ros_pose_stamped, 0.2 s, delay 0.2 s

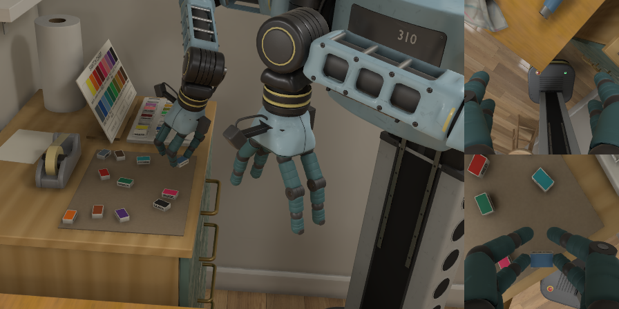R 341 -321 865, 10 -29 -95, -95 -32 -1, 14, tips 19 -16 129, 19 14 129, -19 21 131, -19 -21 131. L 431 93 1027, 0 0 -100, 0 -100 0, 112, tips 19 66 131, 19 -66 131, -19 -66 131, -19 66 131. Base. Camera 872 551 1446, -54 -68 -49, -80 59 6
right_pose: {position: {x: 0.3412, y: -0.3213, z: 0.8650}, orientation: {x: 0.801, y: -0.579, z: 0.127, w: 0.088}}
right_gripper: {position: 0.0136}
right_thumb: {thumb_x: 0.0186, thumb_y: -0.0162, thumb_z: 0.1294}
right_index: {index_x: 0.0186, index_y: 0.0135, index_z: 0.1286}
right_middle: {middle_x: -0.0186, middle_y: 0.0211, middle_z: 0.1308}
right_ring: {ring_x: -0.0186, ring_y: -0.0212, ring_z: 0.1307}
left_pose: {position: {x: 0.4314, y: 0.0931, z: 1.0267}, orientation: {x: -1.000, y: 0.000, z: 0.001, w: 0.001}}
left_gripper: {position: 0.1117}
left_thumb: {thumb_x: 0.0186, thumb_y: 0.0661, thumb_z: 0.1310}
left_index: {index_x: 0.0186, index_y: -0.0661, index_z: 0.1311}
left_middle: {middle_x: -0.0186, middle_y: -0.0661, middle_z: 0.1311}
left_ring: {ring_x: -0.0186, ring_y: 0.0661, ring_z: 0.1310}
base: {forward: 0.0000, left: 0.0000, turn_left: 0.000}

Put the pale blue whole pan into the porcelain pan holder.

right_pose: {position: {x: 0.3074, y: -0.3947, z: 0.8960}, orientation: {x: 0.695, y: -0.703, z: 0.109, w: 0.108}}
right_gripper: {position: 0.0255}
right_thumb: {thumb_x: 0.0186, thumb_y: -0.0207, thumb_z: 0.1306}
right_index: {index_x: 0.0186, index_y: 0.0206, index_z: 0.1305}
right_middle: {middle_x: -0.0186, middle_y: 0.0202, middle_z: 0.1312}
right_ring: {ring_x: -0.0186, ring_y: -0.0199, ring_z: 0.1307}
left_pose: {position: {x: 0.4312, y: 0.0928, z: 1.0268}, orientation: {x: -1.000, y: 0.000, z: 0.001, w: 0.001}}
